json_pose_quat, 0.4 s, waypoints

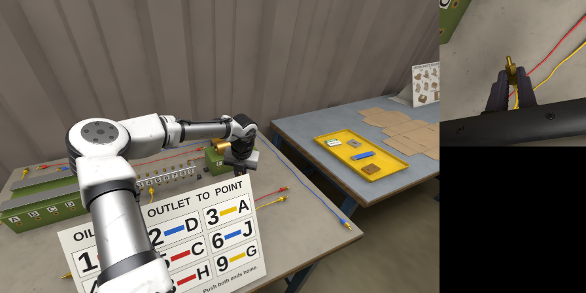R 696 -291 101, 8 -6 -99, -61 -79 0, 13. Base. Camera 250 -32 630, 74 -30 -61, -37 -93 0
{"arm": {"position": [0.696, -0.291, 0.101], "rotation": [0.017, 0.945, -0.322, 0.048], "gripper": 0.013}, "base": [0.000, 0.000, 0.000]}

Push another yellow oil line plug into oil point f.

{"arm": {"position": [0.729, -0.278, 0.093], "rotation": [0.003, 0.992, -0.112, 0.051], "gripper": 0.000}}
